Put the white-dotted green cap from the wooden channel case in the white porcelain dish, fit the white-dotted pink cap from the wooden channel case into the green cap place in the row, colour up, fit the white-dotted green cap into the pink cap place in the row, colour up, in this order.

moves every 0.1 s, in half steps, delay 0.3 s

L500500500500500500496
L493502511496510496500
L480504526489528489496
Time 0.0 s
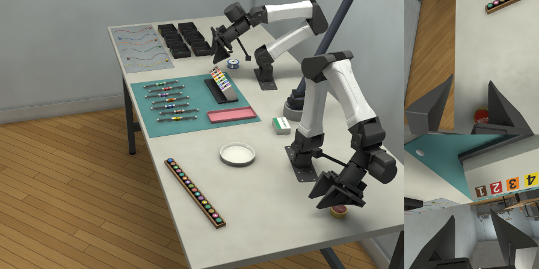C534 R508726723418556487520506402075 L577732507446576463490538592075

L462504543481548482500
L441506558476568478496
L420504568470584476500
L410504573464594475496
L406502571460600475500
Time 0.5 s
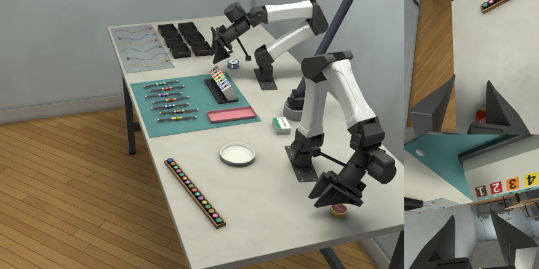C534 R508725723418556487520506402075 L575732509445576465499542591063

L409500565454602474496
L411496555450600476500
L414492545445598480496
L414490541443598481500
L413490539441600485496
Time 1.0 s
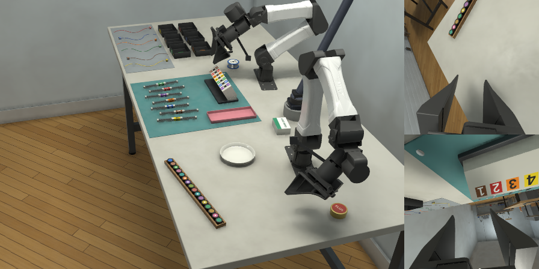C534 R508725723418556487520506402075 L556732519439577481553557563055

L409494539441602487500
L405500539442606491496
L401504538444606496500
L401504538444606498496
L401506538446606502500
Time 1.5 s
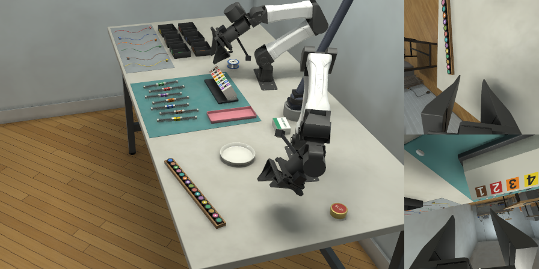C534 R508725723418556487520506402075 L541732529438578497577562514043

L403506540446606504496
L404504545447608506500
L404502547449608510496
L404502549451608512500
L404502551453610516496
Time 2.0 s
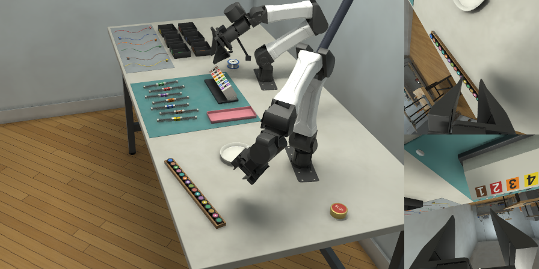C534 R508725723418556487520506402075 L521732541442579517562557446035

L406504551454610518500
L406502553456610521500
L405502555458608521500
L405502555460606523500
L406504551462602523500
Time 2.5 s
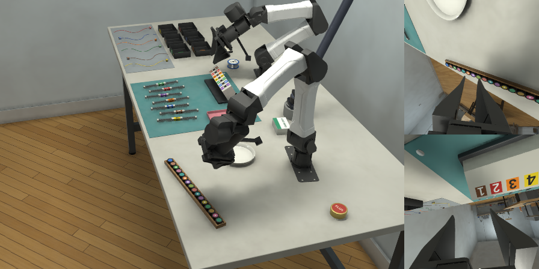C534 R508725723418556487520506402075 L505732551448580530517544412027

L408506543464594525500
L417512536468586524500
L426516528470578524500
L436524525472570522500
L446530522474566520500
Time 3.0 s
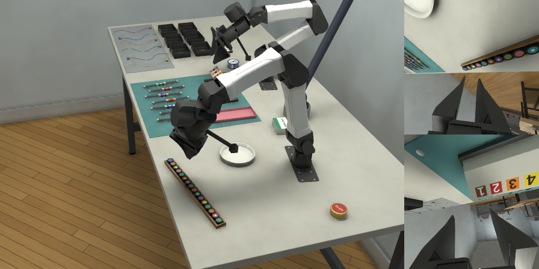C534 R508725723418556487520506402075 L486732561457580542455521413027

L456538521477562516500
L467546517479560514500
L485556517483556509500
L507570517488550499500
L517566515490538495500
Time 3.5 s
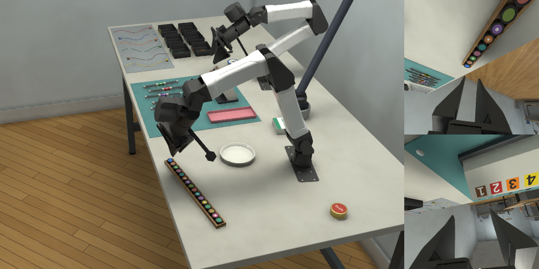C534 R508725723418556487520506402075 L477735566463581546428506431027

L519554512
L519542510497518492500
hold
hold
hold
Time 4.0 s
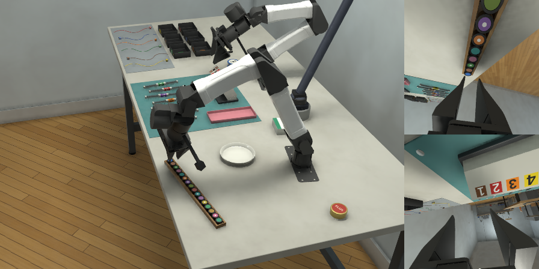C534 R508725723418556487520506402075 L476742568471582549414499449027

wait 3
L516524501505502492500
L516526499511502491500
L520532496513502491500
L522536496515502489500
L523536494
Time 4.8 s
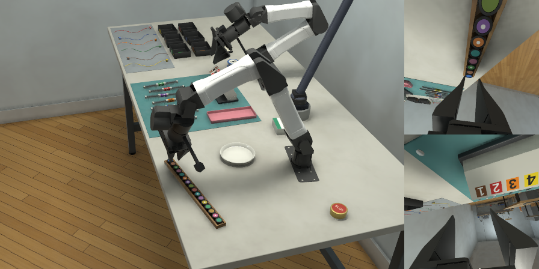C534 R508725723418556487520506402075 L476743568471583549413499451027

L520532496511500489500
hold
L518524505509502491500
hold
hold
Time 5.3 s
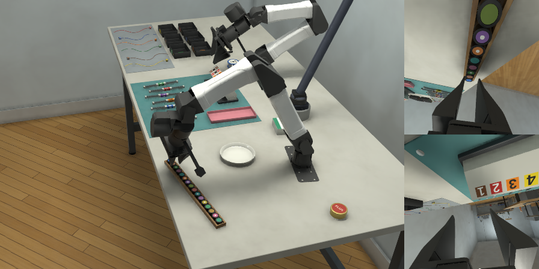C534 R508725723418556487520506402075 L477746566473581551413502451027

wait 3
L510522503504502494500
L508526503504504494500
L508532503502506494500
L510538503
L510538503503506492500
L510534501
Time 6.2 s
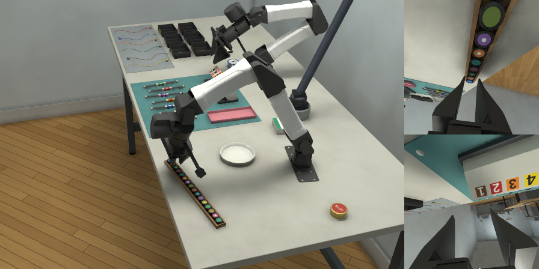C534 R508725723418556487520506402075 L477746566474581552413503451027

L510530501504506494500
L508526501
hold
hold
L508520503
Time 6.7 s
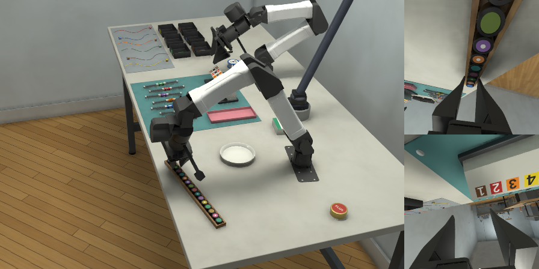C534 R508725723418556487520506402075 L478749566476582553412505453027

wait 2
L508520503504500494496
hold
L508520503504500494496
hold
L508520503504500494496
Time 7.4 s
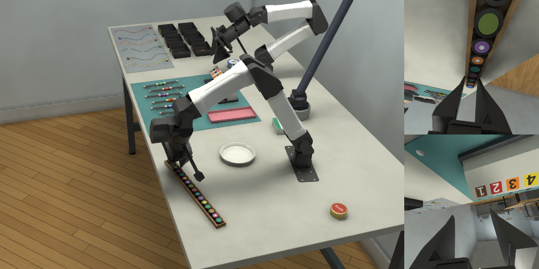C534 R508725723418556487520506402075 L478749566477581553411504455023

hold
L508504499502496496496
L507476492498488498500
L504454494498482500500
L506438498500482502500
L504426504505486510500
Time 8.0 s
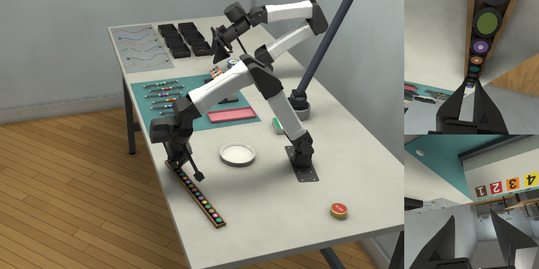C534 R508725723418556487520506402075 L478749566476581553411504454020

L501418512511492519500
L520426524518496524500
L557440537526498524500
L583458541528498520500
L593472541525498516500
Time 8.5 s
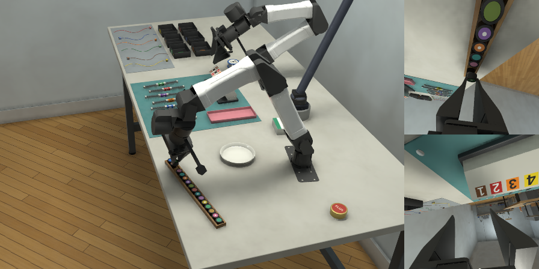C534 R508725723418556487520506402075 L477742567471580552414501450020

L581478537519498514500
L572488534513498511500
L579496536508498507500
L603502542502496498500
L621504546496494494500
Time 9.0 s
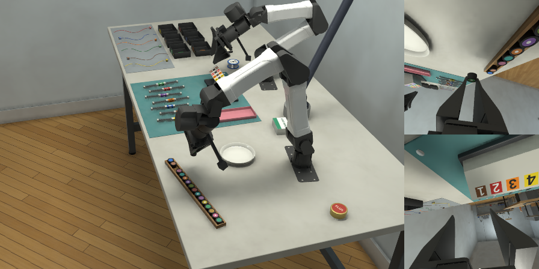C534 R508725723418556487520506402075 L494737574466571561414503448020

L627504546489492491500
L619514544481494492500
L607528543472498494500
L591546537471500492500
L572562528473502490500
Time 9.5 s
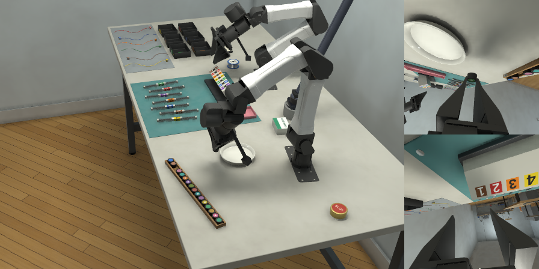C534 R508725723418556487520506402075 L514738582466572560415505447020

L551568516477502486500
L530566504481500484500
L514554499485500487500
L502542496487500489500
L500534498491502491500
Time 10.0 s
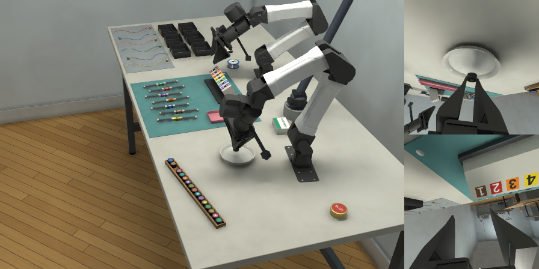C534 R508725723418556487520506402075 L528745589474580553413504450020

L502526498492502493500
L502520498
hold
hold
hold
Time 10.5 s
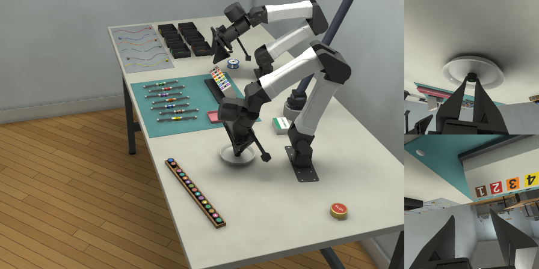C534 R508725723418556487520506402075 L529750590478584550413506451020

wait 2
L500508498496498498510
L498498498498496498508
L498492496498490498500
L498486496500484498500
L506476500502482498500
L510464505506486502500
L506444502509498511500
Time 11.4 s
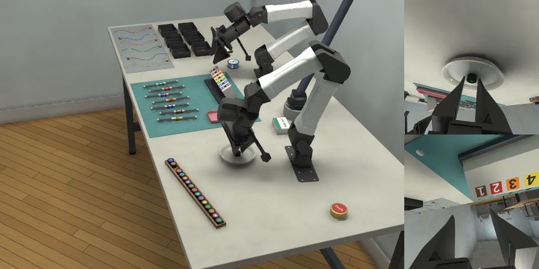C534 R508725723418556487520506402075 L529750590479584550413507450028

L497430492515508517500
L479428456521508520500
L461434415524502522500
L455454382524498520500
L460476366525498514500
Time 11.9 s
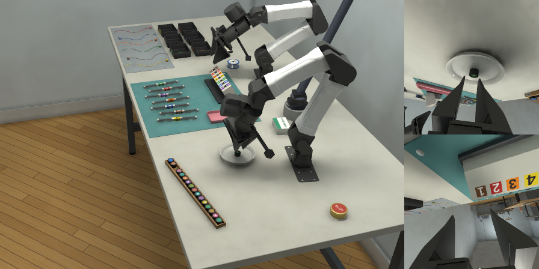C534 R508725723418556487520506402075 L530746589474583550416506446028

L469490363521500510500
L471492363517504509500
L469492363509504507500
L471494363504504504500
L471496361500502500500
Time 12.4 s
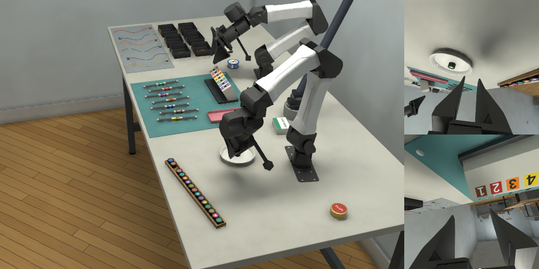C534 R508725723418556487520506402075 L522739565463574556421507439028

L473500357496500496500
L472504349493500491500
L472510345487498489500
L472520351483498491500
L475530364481498490500
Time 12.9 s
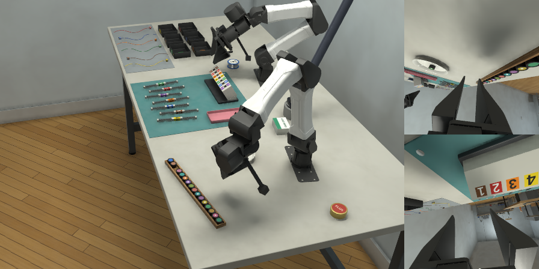C534 R508725723418556487520506402075 L515738538460573555423505437028

L484540396485500491500
L494544429489500491500
L501538460
hold
L504516480
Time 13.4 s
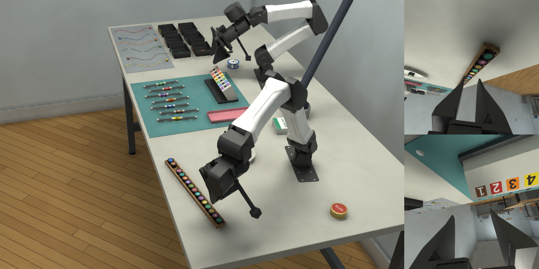C534 R508725723418556487520506402075 L508741513459579546424500435028

hold
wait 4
L502518478492504497500
L502526474490506495500
L504534472
L502540474490508495500
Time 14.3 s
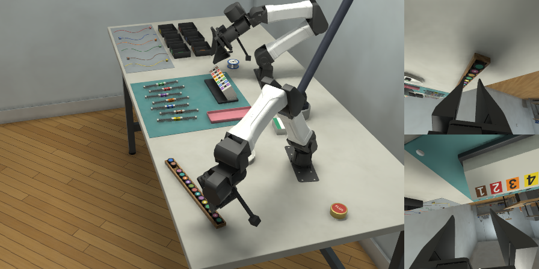C534 R508725723418556487520506402075 L508744512462580546424502435028

L502540478
L500536480494506498500
hold
hold
L503524490
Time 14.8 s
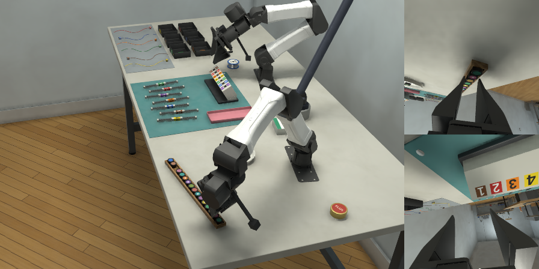C534 R508725723418556487520506402075 L509747510465582545423501437028

hold
hold
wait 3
L503516490498502498496
hold
L503516490498502498496
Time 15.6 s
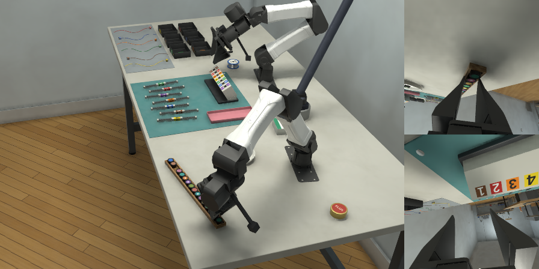C534 R508725723418556487520506402075 L509749510465582545422501437028

hold
L503516490498502498496
hold
L499498492498498500496
L492466493496490506500
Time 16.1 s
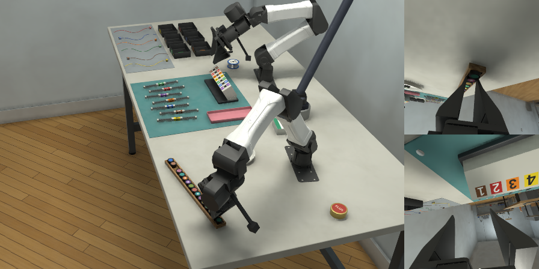C534 R508725723418556487520506402075 L509749510465582545422501437020

L488442497497484510500
L488426503497484512500
L475412506496486520500
L457402509494492530500
L439414529497498534500
L425440560501502536500
L411462589503508536500
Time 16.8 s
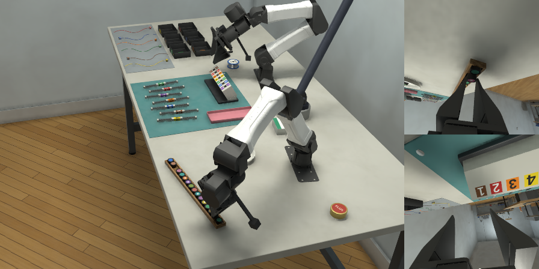C534 R508725723418556487520506402075 L508745510462582543425500434019

L402482617503512536500
L398492624499512532500
L398494616492510529500
L397492604484506527500
L398490598474502524500
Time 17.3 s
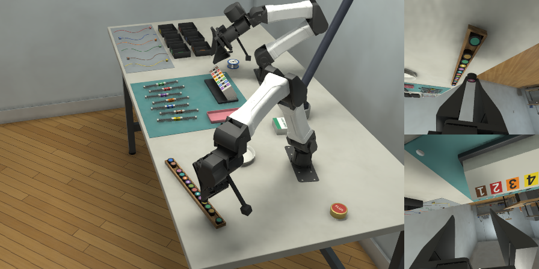C534 R508725723418556487520506402075 L499737519452576544424489436019

L398490598468500522500
L404492601464498519500
L416498602467498517500
L434504597471498514500
L461512581479498510500
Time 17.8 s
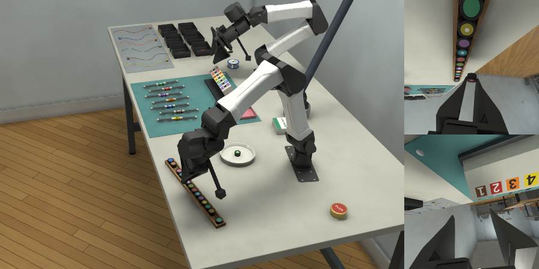C534 R508725723418556487520506402075 L484740542449573546420479444019

L487518559485496507500
L501516534490494505500
L505506514
hold
hold
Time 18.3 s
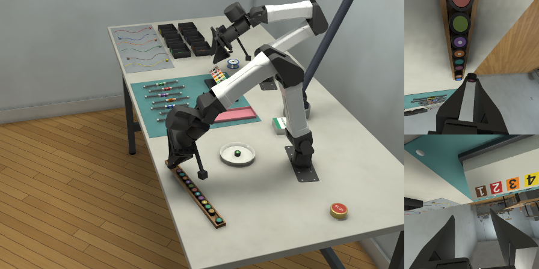C534 R508725723418556487520506402075 L474744562448576539418469452019

L490482497495496508500
hold
hold
hold
hold
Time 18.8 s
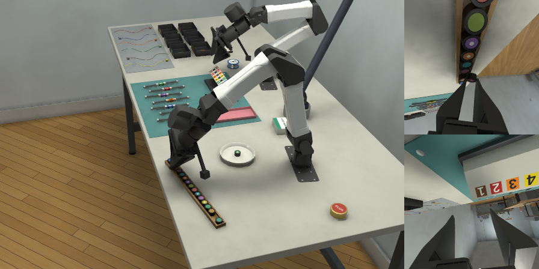C534 R508725723418556487520506402075 L475746564448577537419468451019

hold
L498490502496494502500
L502496504494490498500
L502496506
L499496510494490498500
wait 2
L498492502498496502500
